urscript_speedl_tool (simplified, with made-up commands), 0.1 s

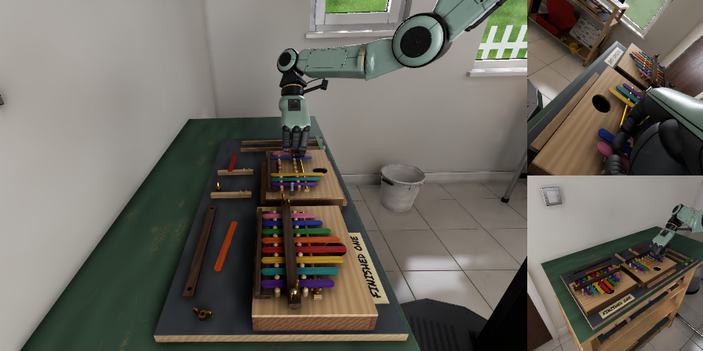R 93 365 751, 0 100 0, -4 0 -100, 1, tips 22 41 129, 25 69 131, 8 54 78, -13 50 69. Camera 434, -1 50 86, 100 3 0

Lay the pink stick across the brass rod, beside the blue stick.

speedl(in_tool([-0.017, 0.000, 0.006, 0.00, 0.00, 0.00]), a=5)
rq_move(255)
set_thumb([0.000, 0.000, 0.000])
set_index([0.000, 0.000, 0.000])
set_middle([0.000, 0.000, 0.000])
set_ring([0.000, 0.000, 0.000])
